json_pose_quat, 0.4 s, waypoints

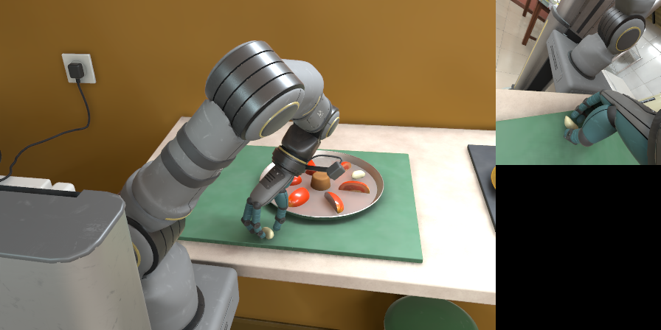R 262 -137 911, 0 1 -100, -63 77 1, 20, tips 13 22 105, 18 55 106, 3 56 106. Base. Camera -423 -284 1461, 83 22 -51, 22 -97 -5
{"arm": {"position": [0.262, -0.137, 0.911], "rotation": [0.000, -0.337, 0.941, 0.003], "gripper": 0.020, "thumb": [0.013, 0.022, 0.105], "index": [0.018, 0.055, 0.106], "middle": [0.003, 0.056, 0.106]}, "base": [0.000, 0.000, 0.000]}

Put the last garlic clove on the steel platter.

{"arm": {"position": [0.262, -0.138, 0.908], "rotation": [0.001, -0.337, 0.942, 0.002], "gripper": 0.000, "thumb": [0.013, 0.028, 0.105], "index": [0.018, 0.045, 0.106], "middle": [0.003, 0.046, 0.106]}}
